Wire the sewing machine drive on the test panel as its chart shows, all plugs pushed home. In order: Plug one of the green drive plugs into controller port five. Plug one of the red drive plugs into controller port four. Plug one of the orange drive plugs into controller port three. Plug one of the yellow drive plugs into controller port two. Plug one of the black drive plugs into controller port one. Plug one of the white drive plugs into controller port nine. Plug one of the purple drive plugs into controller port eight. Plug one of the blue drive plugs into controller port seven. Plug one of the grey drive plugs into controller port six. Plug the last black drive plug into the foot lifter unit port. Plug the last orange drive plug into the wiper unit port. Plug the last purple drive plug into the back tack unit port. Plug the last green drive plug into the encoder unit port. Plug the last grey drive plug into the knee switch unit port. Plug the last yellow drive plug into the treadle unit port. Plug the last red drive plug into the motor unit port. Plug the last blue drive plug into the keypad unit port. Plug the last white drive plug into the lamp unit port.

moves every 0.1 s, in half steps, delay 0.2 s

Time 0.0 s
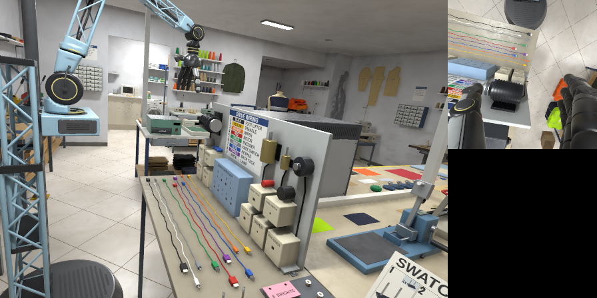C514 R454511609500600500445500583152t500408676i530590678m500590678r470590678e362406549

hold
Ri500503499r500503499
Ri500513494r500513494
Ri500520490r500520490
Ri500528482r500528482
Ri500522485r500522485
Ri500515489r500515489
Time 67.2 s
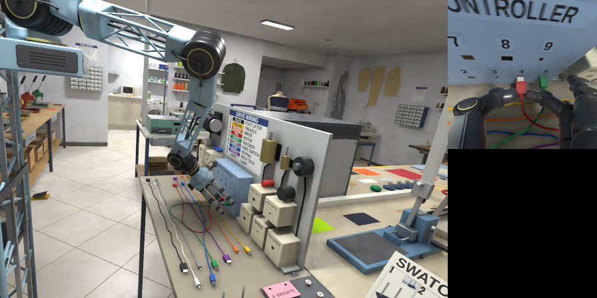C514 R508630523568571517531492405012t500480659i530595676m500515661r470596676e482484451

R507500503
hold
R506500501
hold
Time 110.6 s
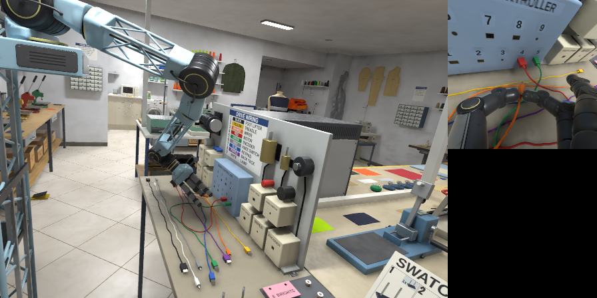C514 R489627524580560493509476403004t500483661i530595676m500510660r470608670e479499467

R519512523487470492500
R534512528490474492500
R545510530491478494500
R551508528494486495500
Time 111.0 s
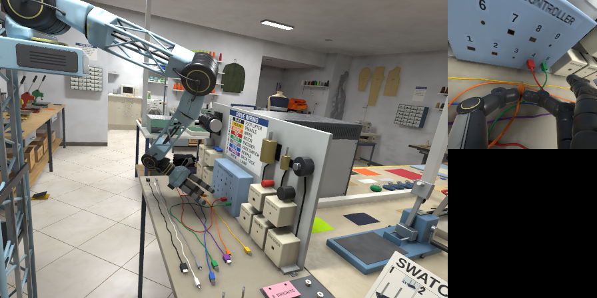C514 R489628526584555505528465410004t500483661i530595676m500510660r470608670e479497474

R550504526
R539504521500498500500
R527500515
R515500507
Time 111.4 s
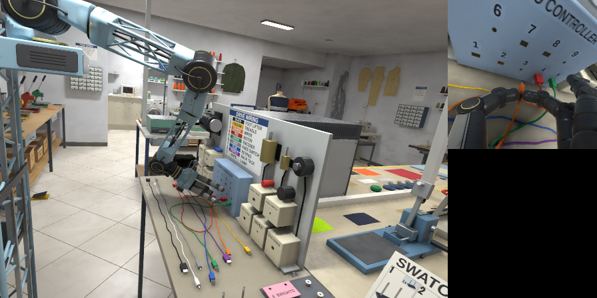C514 R499630532585552511535460416004t500483661i530595676m500510660r470608670e478495479

hold
hold
hold
R501498502500502500500
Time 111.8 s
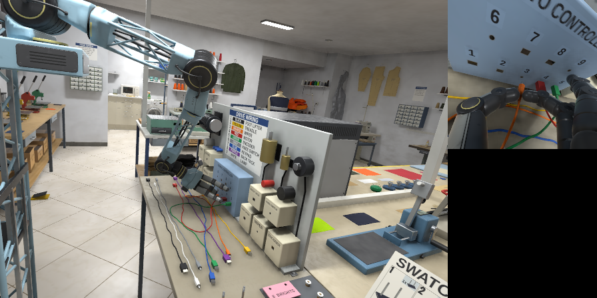C514 R502630534585552511536460416004t500483661i530595676m500510660r470608670e478494480

R501498504500506500500
R502498506500508500500
R502498506500510500500
R502498506500510500500
R502498506500510500500
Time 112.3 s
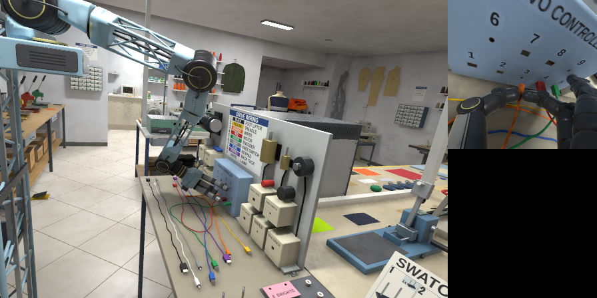C514 R503630535585552509533460415004t500483661i530595676m500510660r470608670e478495480

R502498506500508500500
R502498506500508500500
R505498507500506500500
R509498506
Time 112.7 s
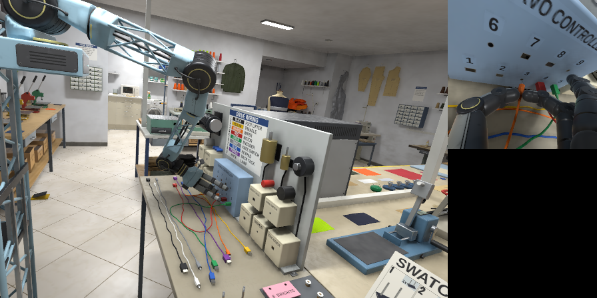C514 R503630536585552503528460413004t500483661i530595676m500510660r470608670e478496482

R511498505
R507500503
R506500501
hold
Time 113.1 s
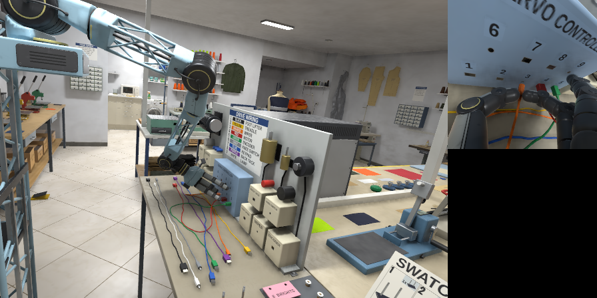C514 R504629537585552501525460412004t500483661i530595676m500510660r470608670e477496482

hold
hold
R505500497
R505500494
R508498490
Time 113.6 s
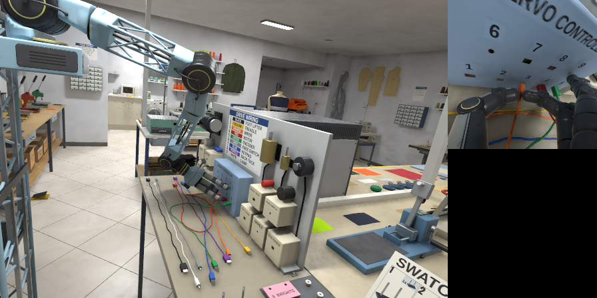C514 R505629537585552501525460412004t500483661i530595676m500510660r470608670e477496482

R509498489
R510498490
R511498495
R512498496m500470477
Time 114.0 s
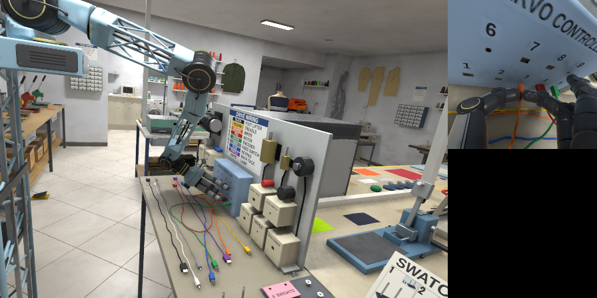C514 R505629536585552501526460412004t500483661i530595676m500510661r470608670e478496482

R513500498
R513502498
hold
R508500497
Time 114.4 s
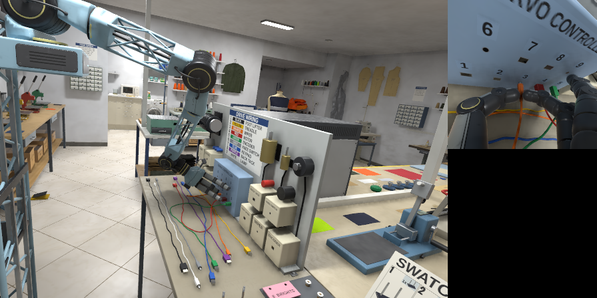C514 R505629536585553502526460412004t500483660i530595676m500511661r470608670e478495481

R506498498
hold
Rt500521486m500470475
R505498497
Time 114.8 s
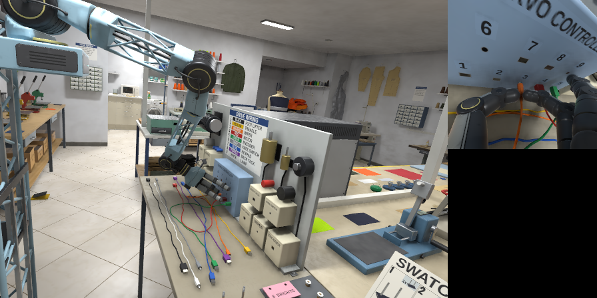C514 R506629536585552501526460412004t500483660i530595676m500511662r470608670e478495481

R504498499
hold
Rt500511494m500483489
Rt500500499m500499500
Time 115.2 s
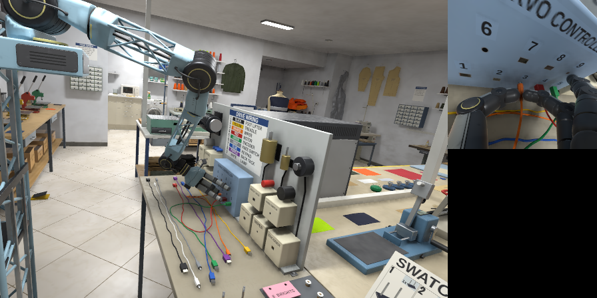C514 R506629536585552501526460412004t500483660i530595676m500511661r470608670e478495481

Rt500499500m500501500
Rt500499500
Rt500498500m500502500
Ri500502499m500502500r500501499
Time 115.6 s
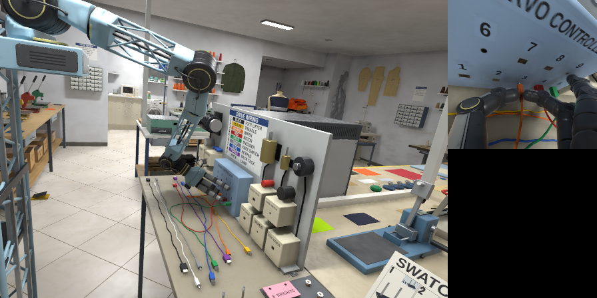C514 R506629536585552501525460412005t500482660i530595676m500511662r470608670e478495481

Rt500496499i500509496m500506499r500505497
Rt500494499i500516492m500508499r500510492
Rt500496499i500521487r500511492
Rt500498499i500519488r500508494
Rt500500499i500514490
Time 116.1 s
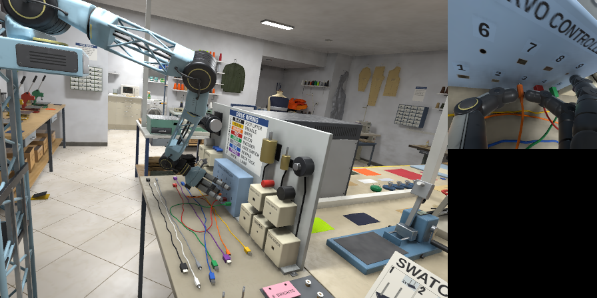C514 R506629536585552501525460412014t500479659i530602672m500516661r470610669e478495481

Ri500509493r500509492
Rm500500499r500506495
Rr500506494
R500500497i500503497
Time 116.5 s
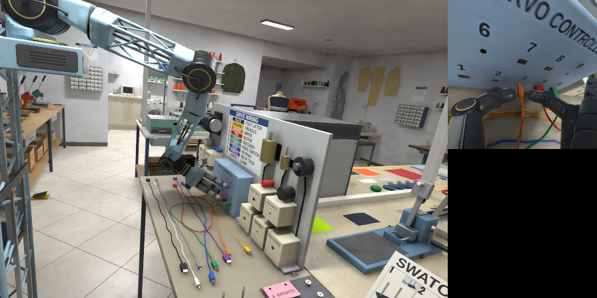C514 R506629536585552501525460412020t500477658i530623659m500520661r470618663e478495481

hold
Rr500505496
R500500500500502503500r500505496
R498500501499504506500
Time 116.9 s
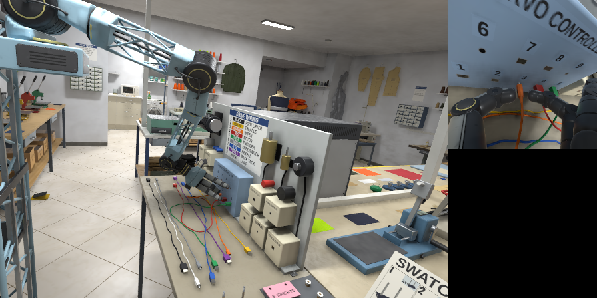C514 R506629535585552501525460412019t500477658i530622660m500520660r470620661e478495481

R497500500499504506500
R496502498499504506500
R499502498499502506500
R500502500497502507500
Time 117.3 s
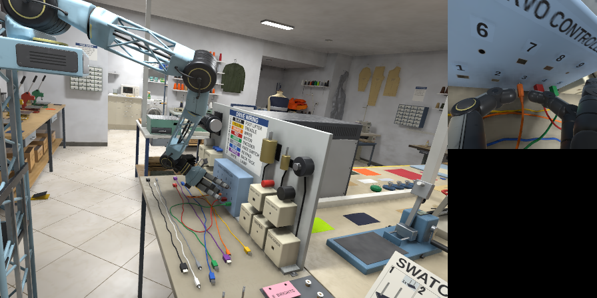C514 R506629536584554499525461411019t500477658i530622660m500520660r470624657e478495481

R499502498497504507500
R497500500499504506500
R497500500499504506500
R497500500499504506500
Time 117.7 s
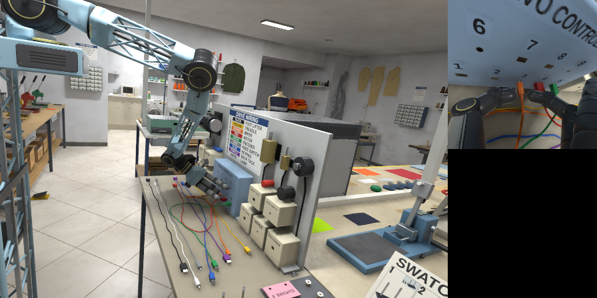C514 R506630535582558497525460412019t500477658i530622660m500520660r470625657e478494480

R500500500499504506500
R500502500499502506500
R499502498499502506500
R499500498499504506500
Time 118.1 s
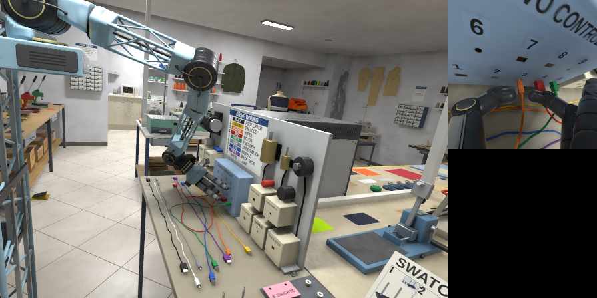C514 R505630535579561494523461411019t500477658i530622660m500520660r470625657e479493480

R499500498499504506500
R498502501499504506500
R497502500499504506500
R497502500499504506500
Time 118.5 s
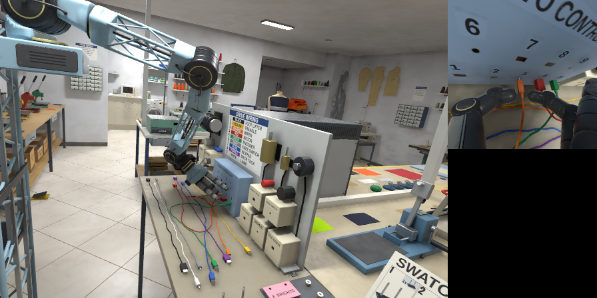C514 R505631535577563492523461411019t500477658i530622660m500520660r470625657e479492479

R499500498499502506500
R499500498500502507500
R499500498500504507500
R497502500499504506500
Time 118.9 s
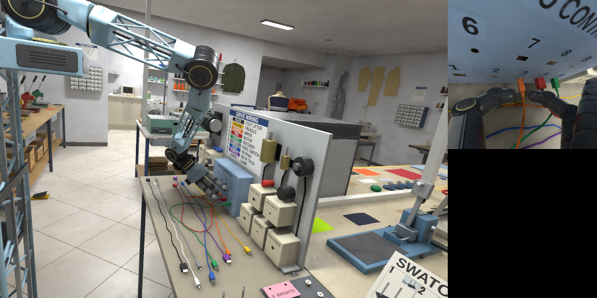C514 R504631535574566490522461411019t500477658i530622660m500520660r470625657e479492479

R497502500499504506500
R497502500499504506500
R499500498499504506500
R499502498499502506500
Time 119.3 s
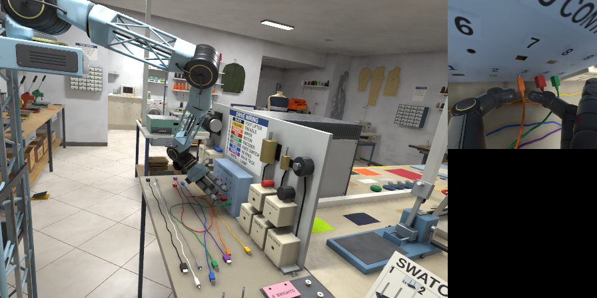C514 R504631535571569488522462410019t500477658i530622660m500520660r470625657e479491478

R500502500499502506500
R497502500499504506500
R497500500499504506500
R500500500499502506500
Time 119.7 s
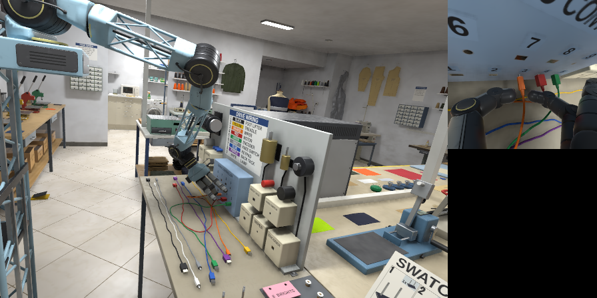C514 R504632534568572486521462410019t500477658i530622660m500520660r470625657e480490477

R500500500
hold
hold
R503498498t500504500i500503497m500497500
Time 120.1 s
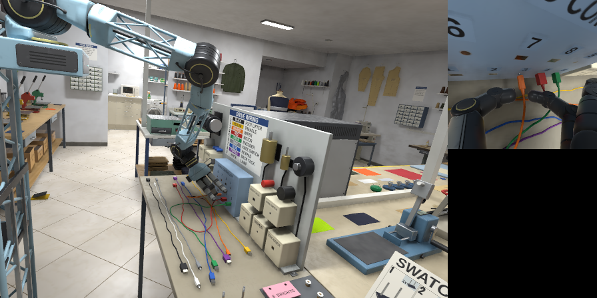C514 R503632534565574484521462410019t500477658i530622660m500520660r470625657e480490477

R504498495t500505500m500495500
Rt500505500
Rt500504500m500495500
R501498502t500504500m500495500
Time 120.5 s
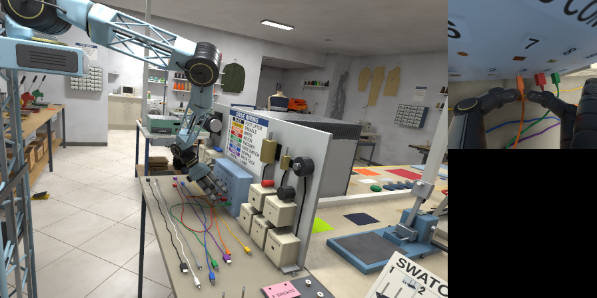C514 R504632534565574484521462410013t500480658i530621660m500517660r470625657e480489477

Rm500495500
R504500502t500501499m500495500
R506502501t500503498i500503497m500495498
R509502503t500510494i500500499m500484491r500497503
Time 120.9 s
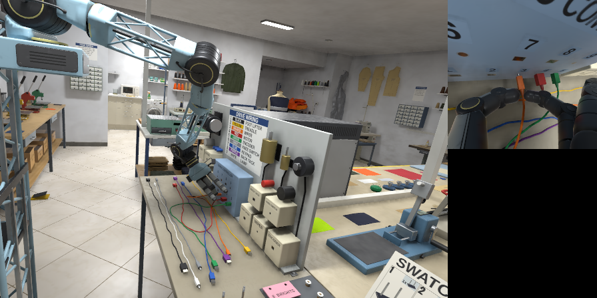C514 R504632534565574484521462410006t500483659i530621660m500512660r470625657e480489477

R512500504t500517489i500496503m500475483r500493506e499508496
R513498505t500520487i500494505m500474481r500492506e500502497
R518496505i500494504m500475483r500492506e500502497
R522494507t500519488i500496503r500492506e501494502
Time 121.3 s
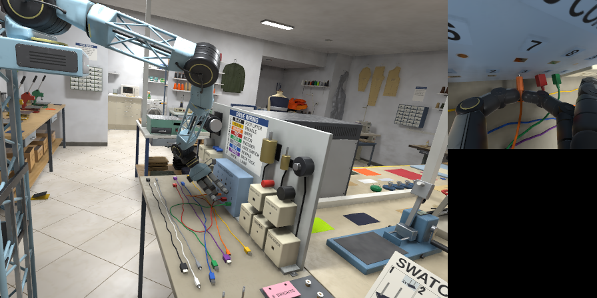C514 R504632534565574484521462410002t500484658i530616665m500508658r470621661e480490477

R525494504i500496503r500492505
R528496505i500494504r500492505
R529498507i500497502m500476485r500492505
R529500507r500492505
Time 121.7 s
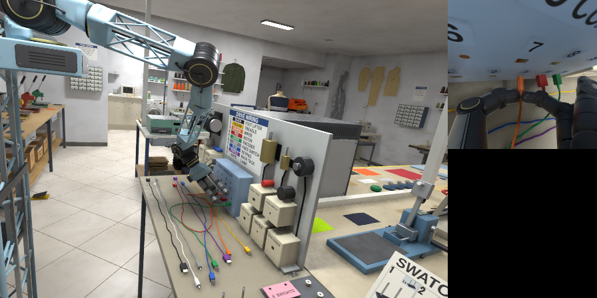C514 R504632534565575485522462410000t500484658i530611669m500507657r470610668e480490476

R528502505i500499500r500492505
R526500506r500492504
R519498503i500498501
R514492502i500495503r500496502
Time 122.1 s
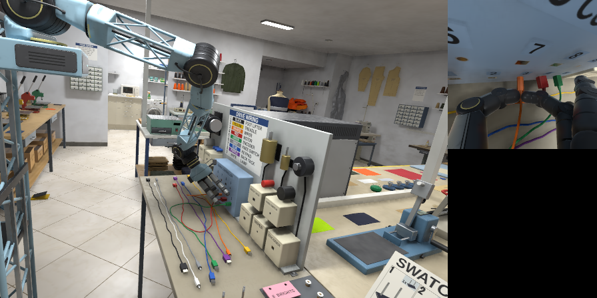C514 R505633535565574485522462410000t500485657i530607671m500508657r470601673e480490477

R508492501i500494503r500496501
R507494503
R505496504
Rt500519488i500497501
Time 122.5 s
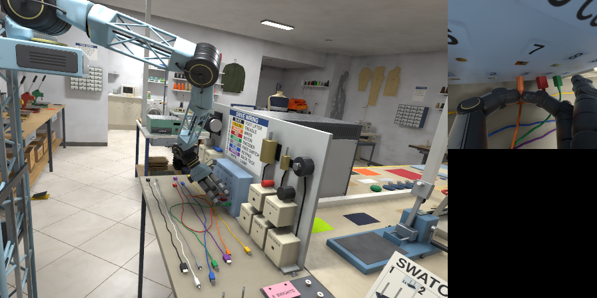C514 R505633534565574485522462410000t500485658i530601674m500507657r470595676e480490477

Ri500496502
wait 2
Rt500516489i500501499m500478486r500504499
Rt500505496i500513493m500493495r500512494
Rt500493499i500521487m500510501r500522488
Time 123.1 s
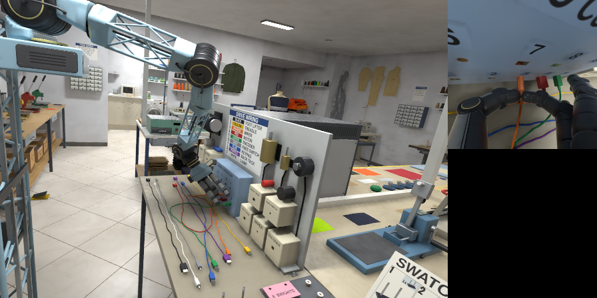C514 R505633535565574484522462410000t500485658i530596676m500508657r470594676e480490477

R506496501t500488501i500522486m500517503r500521487
Rt500487501i500516489m500519504r500516489
R502500499t500490501i500511491m500512503r500512491
Rt500496500m500504501
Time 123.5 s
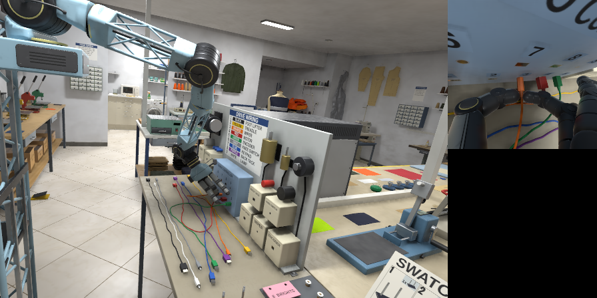C514 R506632535566574485521462410011t500481657i530614666m500514658r470613666e480490477

hold
Rt500501500i500505496
hold
Ri500504496
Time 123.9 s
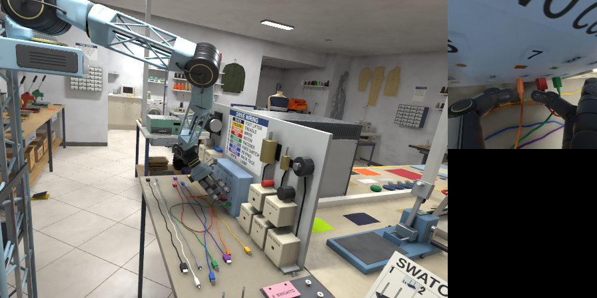C514 R506632535565574484521462410030t500472658i530621660m500526661r470624657e480490477

Ri500501499
hold
Rm500499500
R496492501
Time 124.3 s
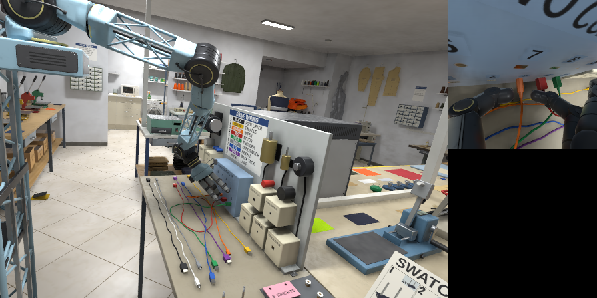C514 R506632535565574484521462410029t500473658i530625656m500525660r470624657e480490477

R490478502
R478462513
R463454528
R447450532
R433448520502500499500e503474508
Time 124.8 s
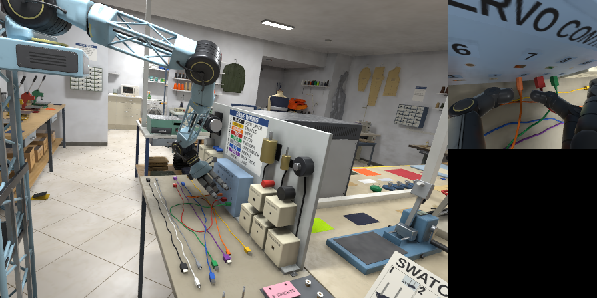C514 R504628536566574485521462410028t500473658i530625657m500524660r470624657e480487477

R439454479503498498500e507478478
R456472426506496498500
R482488390506494498500
R503496378509494499500
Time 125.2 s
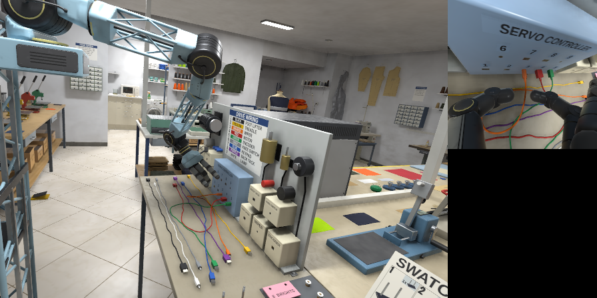C514 R492618539566574486522463409028t500473658i530625657m500524660r470624657e481482478

R520500381509492499500e507474391
R535500383509492499500e502470384
R543502383507494500500e497468387
R547502385509494499500
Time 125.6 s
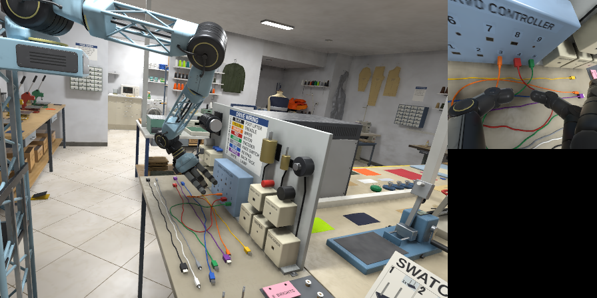C514 R491617517567574493526468409028t500473658i530625657m500524660r470624657e483476459

R548504386509494499500
R548504386509492499500
R550502387509492499500
R549502388509492499500
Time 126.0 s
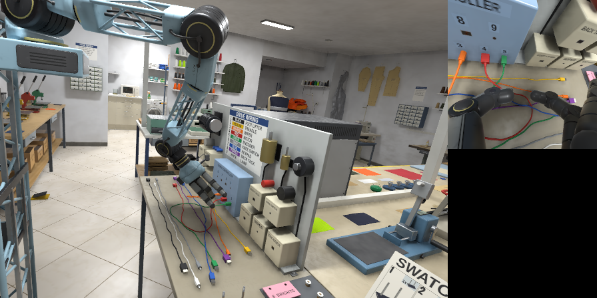C514 R500617494568573501530473408028t500473658i530625657m500524660r470625657e482470437

R553506390510494500500e465480390
R557514392510494500500
R566524403509492499500
R576536420509492499500
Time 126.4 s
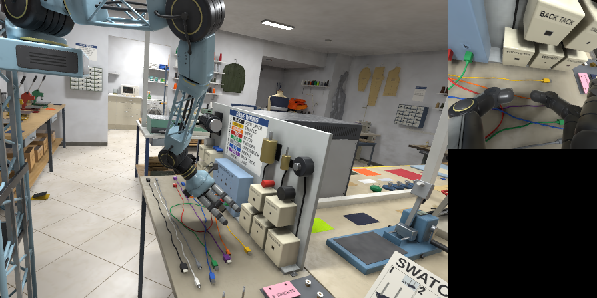C514 R511618471568573509534479409028t500473658i530625657m500524660r470625657e477464416

R579546442507494500500
R576550462507496500500
R563542478
R544532486503498500500
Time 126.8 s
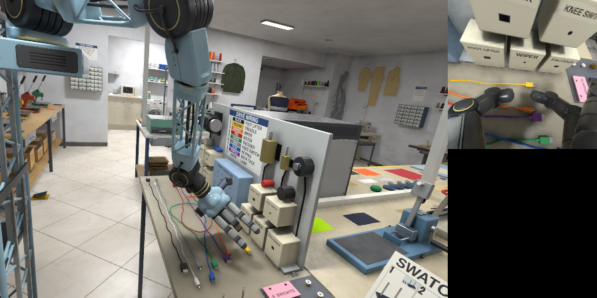C514 R525625455568572516539484409028t500473658i530625657m500524660r470625657e470468401

R525518495
R510508498
hold
R500498503
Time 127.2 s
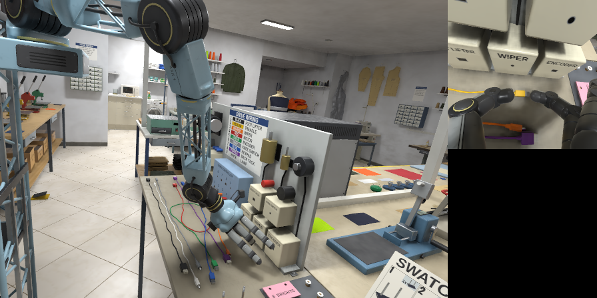C514 R535632451567572519540486410028t500473658i530625657m500524660r470625657e469475399

hold
hold
hold
R507514503
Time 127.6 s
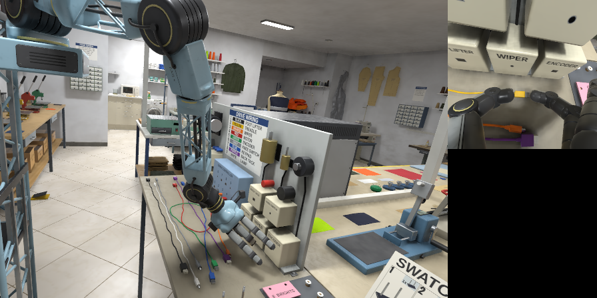C514 R535632451567572519540486410028t500473658i530625657m500524660r470625657e469475399

R511528505
R512540506
R512540504
R506536501
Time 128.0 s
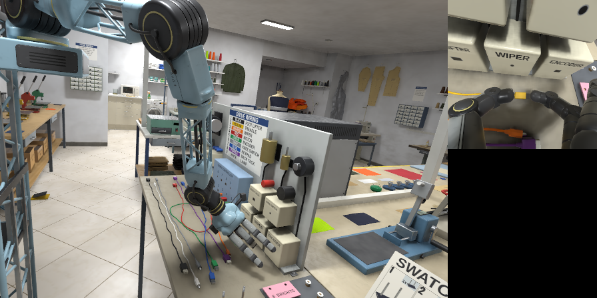C514 R537636452567572519540486410028t500473658i530625657m500524660r470625657e469478400

R502528499
hold
hold
R499502498500500500500
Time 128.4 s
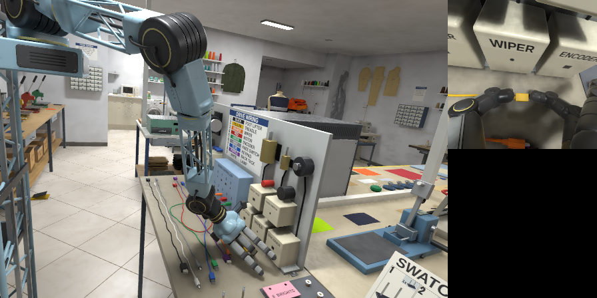C514 R538642452567571519540486410028t500473658i530625657m500524660r470625657e469485402

hold
hold
R500500500
R499496498m500500499
R496496498
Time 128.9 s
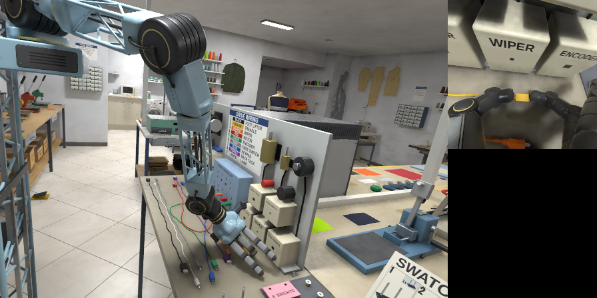C514 R538642452567571519540486409028t500473658i530625657m500524660r470625657e469486401

R495498496
R496504498
R499508498m500500501
hold
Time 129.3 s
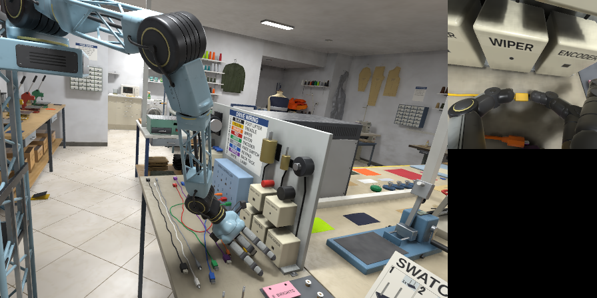C514 R537642451567571519540486409028t500473658i530625657m500524659r470625657e468485401

R498504501
R500504500
Rm500501500
hold
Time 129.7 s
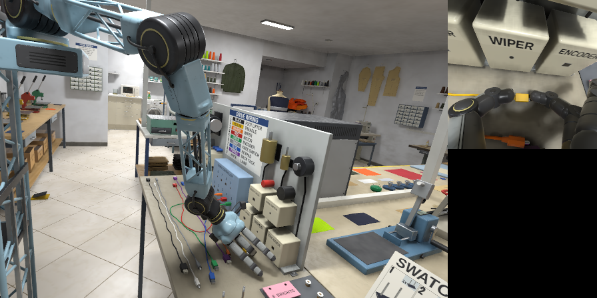C514 R537642452567571519540486409027t500474658i530625657m500524660r470625657e468486401

R499504498t500503500m500497500
R496506498t500504500m500495500
R495506496
Rt500504500m500495500
Rt500504500m500501500
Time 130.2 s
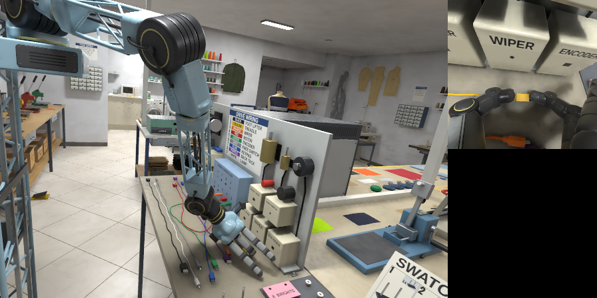C514 R537642452567571519540486409023t500475657i530625657m500521660r470625657e468486401

hold
Rt500504500
Rt500504500m500499500
R500502497t500504500m500499500
R503494498496500498500t500504500
R504486499495500496500t500504500m500499500
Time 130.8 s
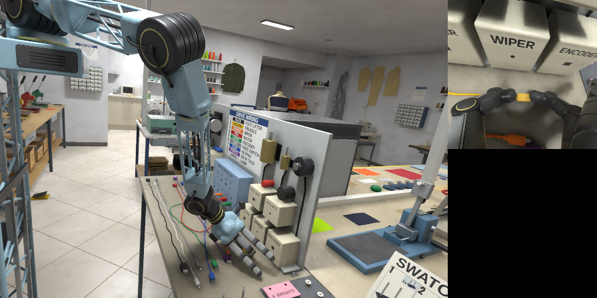C514 R537642452567572519540486409023t500477658i530625657m500523660r470625657e468486401

R504478502493500497500t500504500
R500476503493498497500
R500478503493498497500t500503500
R500486503496500498500t500503500
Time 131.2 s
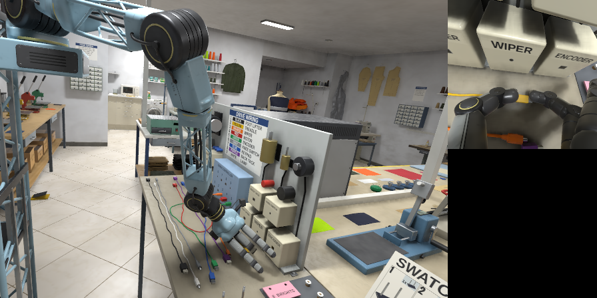C514 R537639451568571517540483410018t500482658i530625657m500522660r470625657e469483402

R501494502t500503500
Rt500503500
Rt500503500
Rt500503500
